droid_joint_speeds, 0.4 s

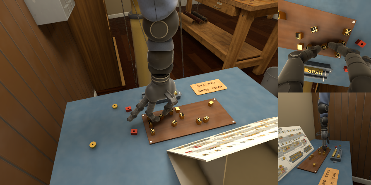R joints -27 110 -52 108 -9 0 -121, 237 -798 39, -1 1 -100, -73 -69 0, 73, tips 0 -22 176, 15 20 178, -15 125 156. Torso joints 885. Base. Camera 353 -1179 528, -34 65 -68, 92 38 -10

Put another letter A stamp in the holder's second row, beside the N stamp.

[0.00, -0.01, 0.00, 0.00, 0.00, 0.00, 0.00, 0.58, 0.000, 0.015, -0.002, 0.000, -0.015, 0.000, 0.000, 0.000, 0.000, 0.000, 0.000, 0.000, 0.000]
